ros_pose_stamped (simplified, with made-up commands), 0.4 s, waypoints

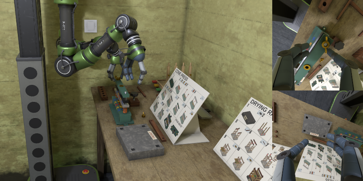R 338 -405 333, 0 0 -100, -43 90 0, 48, tips 0 -33 146, 12 32 147, -12 32 147. L 342 18 199, 0 0 -100, 89 46 0, 45, tips 0 32 145, 12 -30 147, -12 -30 146. Base. Camera 55 -1466 700, 25 90 -36, 97 -25 5
right_pose: {position: {x: 0.3377, y: -0.4046, z: 0.3332}, orientation: {x: 0.218, y: -0.976, z: -0.001, w: 0.000}}
right_gripper: {position: 0.0483}
right_thumb: {thumb_x: 0.0000, thumb_y: -0.0333, thumb_z: 0.1456}
right_index: {index_x: 0.0115, index_y: 0.0322, index_z: 0.1466}
right_middle: {middle_x: -0.0115, middle_y: 0.0320, middle_z: 0.1466}
left_pose: {position: {x: 0.3418, y: 0.0185, z: 0.1991}, orientation: {x: 0.520, y: 0.854, z: 0.001, w: 0.000}}
left_gripper: {position: 0.0449}
left_thumb: {thumb_x: 0.0000, thumb_y: 0.0322, thumb_z: 0.1454}
left_index: {index_x: 0.0115, index_y: -0.0298, index_z: 0.1468}
left_middle: {middle_x: -0.0115, middle_y: -0.0298, middle_z: 0.1463}
base: {forward: 0.0000, left: 0.0000, turn_left: 0.000}

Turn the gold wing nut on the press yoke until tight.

right_pose: {position: {x: 0.3375, y: -0.4047, z: 0.3332}, orientation: {x: 0.218, y: -0.976, z: -0.001, w: -0.001}}
right_gripper: {position: 0.0481}
right_thumb: {thumb_x: 0.0000, thumb_y: -0.0329, thumb_z: 0.1456}
right_index: {index_x: 0.0115, index_y: 0.0318, index_z: 0.1465}
right_middle: {middle_x: -0.0115, middle_y: 0.0325, middle_z: 0.1465}
left_pose: {position: {x: 0.3314, y: 0.0112, z: 0.1993}, orientation: {x: 0.521, y: 0.853, z: 0.001, w: 0.000}}
left_gripper: {position: 0.0304}
left_thumb: {thumb_x: 0.0000, thumb_y: 0.0288, thumb_z: 0.1447}
left_index: {index_x: 0.0115, index_y: -0.0294, index_z: 0.1469}
left_middle: {middle_x: -0.0115, middle_y: -0.0296, middle_z: 0.1462}
base: {forward: 0.0000, left: 0.0001, turn_left: 0.000}
